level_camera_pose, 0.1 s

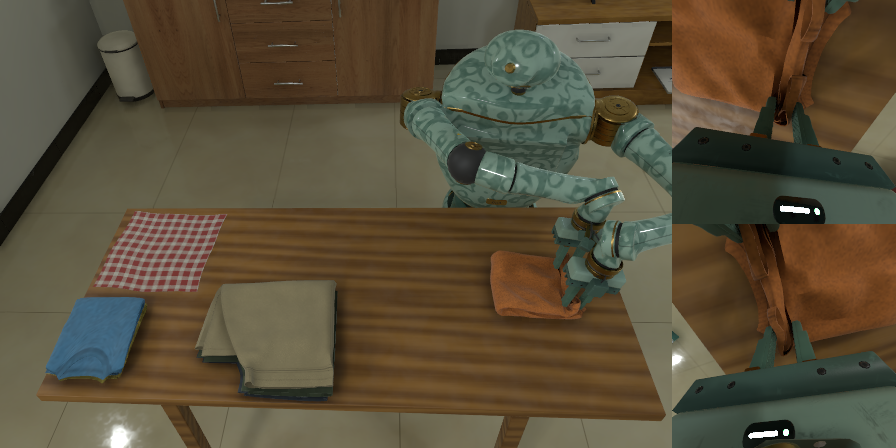R 484 1030 865, -17 98 -7, -98 -16 13, 24. L 472 1031 752, -21 98 1, 97 21 -13, 24. Base. Camera 1827, -5 70 71, 100 7 0
R621757466483598493402484513024 L618758438479598501597521487024 B500500500

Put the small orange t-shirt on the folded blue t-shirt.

R621758466484598492402485514024 L618758438480598501597520487024
